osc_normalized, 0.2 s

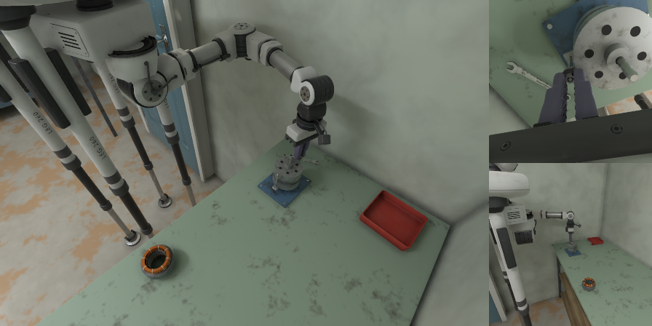R 690 133 111, 0 1 -100, -54 -84 -1, 10. Base. Camera 751 -406 624, -29 61 -74, 90 44 1

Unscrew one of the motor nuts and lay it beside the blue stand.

[0.002, -0.004, 0.001, -0.009, -0.004, 0.678, 0.87, 0.000, 0.000, 0.000]
